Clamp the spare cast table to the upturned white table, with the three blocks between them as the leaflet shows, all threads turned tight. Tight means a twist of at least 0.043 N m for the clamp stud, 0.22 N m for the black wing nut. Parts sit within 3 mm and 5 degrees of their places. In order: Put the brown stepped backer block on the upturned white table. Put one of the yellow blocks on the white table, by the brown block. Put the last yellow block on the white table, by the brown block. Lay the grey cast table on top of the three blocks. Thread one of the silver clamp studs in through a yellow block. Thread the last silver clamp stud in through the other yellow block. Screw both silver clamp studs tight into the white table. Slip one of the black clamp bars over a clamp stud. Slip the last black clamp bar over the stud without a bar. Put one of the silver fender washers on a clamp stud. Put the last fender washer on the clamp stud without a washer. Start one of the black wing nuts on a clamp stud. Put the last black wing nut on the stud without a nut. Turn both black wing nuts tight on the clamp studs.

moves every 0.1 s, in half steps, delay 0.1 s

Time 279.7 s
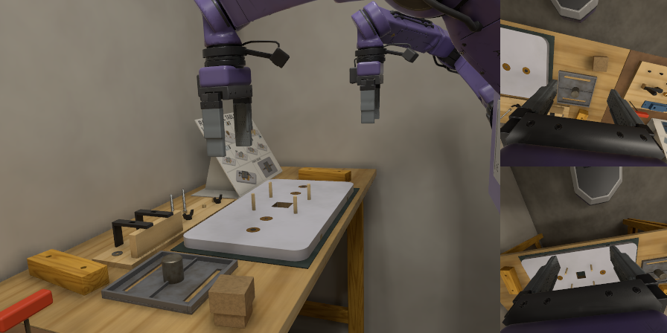C511 R571525491500600500462500407094e641485534 L492527415500600500462500407094e546473351

hold
B500500496
B500500486
B500500472
B500500457
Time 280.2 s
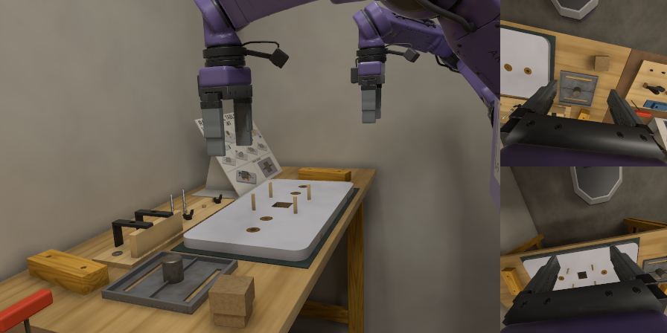C511 R572525492500600500460500408094e643485534 L492527418500600500460500408094e545473352

R503500503 L502500505 B500500445
L502500505 B500500434
R504500502 B500500427
L501498503 B500500422
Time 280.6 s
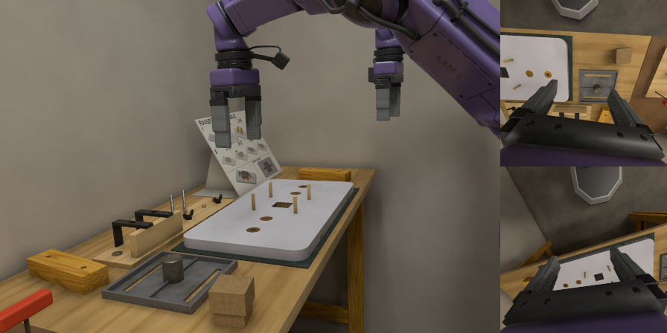C511 R587525502500600500446500416094e661485532 L496527442500600500446500416094e538473366

B500500420
R502500501 L502498501 B500500420
B500500423
B500500429
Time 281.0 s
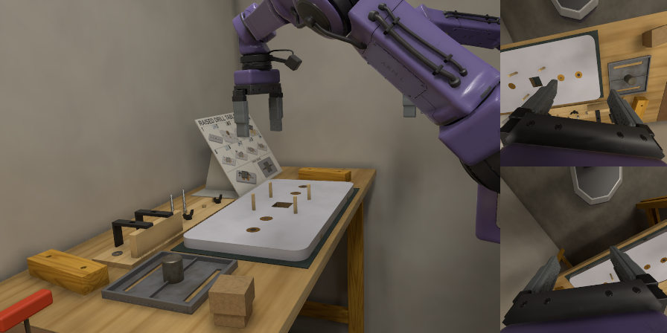C511 R609525511500600500429500430094e688486524 L507527473500600500429500430094e531473389

B500500438
L499500497 B500500449
B500500462
L497500497 B500500476
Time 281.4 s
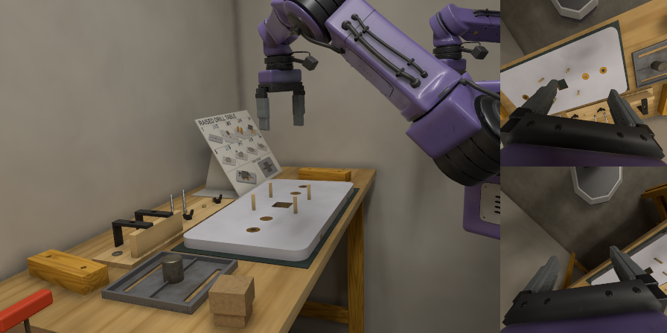C511 R625526514500600500419500441094e708486513 L519527492500600500419500442094e529473409

R496500498 B501500490
R495500498 L495500496 B507500499
B517500502
R495500502 B530500501
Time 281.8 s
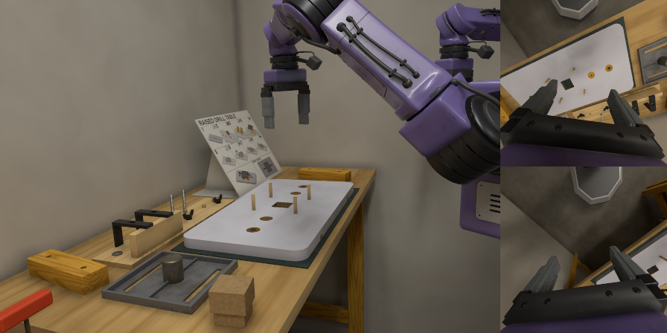C511 R629525515499600501417500445094e712486510 L521526497500600500416500445094e529473414

B542500500
B552500500
B560500500
B565500500
